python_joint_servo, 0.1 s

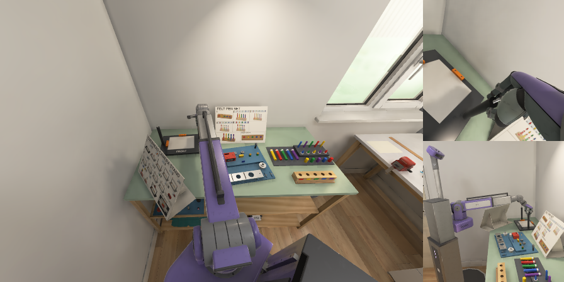R joints 40 93 171 4 -56 -6, 647 -470 1015, 0 0 -100, 82 -58 0, 14, tips 11 33 122, 24 60 122, 6 62 122, -8 29 64, -17 31 56. Torso joints 683. Base. Head -49 44. Camera 11 108 1667, 48 -54 -69, -75 -66 0
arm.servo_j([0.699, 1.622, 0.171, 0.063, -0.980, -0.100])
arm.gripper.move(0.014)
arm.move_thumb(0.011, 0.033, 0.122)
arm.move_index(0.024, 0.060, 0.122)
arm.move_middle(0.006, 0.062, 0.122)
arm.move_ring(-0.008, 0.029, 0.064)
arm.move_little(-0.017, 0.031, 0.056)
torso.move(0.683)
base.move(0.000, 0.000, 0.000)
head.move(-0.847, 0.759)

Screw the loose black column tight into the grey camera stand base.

arm.servo_j([0.698, 1.622, 0.171, 0.058, -0.980, -0.091])
arm.gripper.move(0.012)
arm.move_thumb(0.010, 0.032, 0.122)
arm.move_index(0.024, 0.060, 0.123)
arm.move_middle(0.006, 0.063, 0.122)
arm.move_ring(-0.008, 0.029, 0.065)
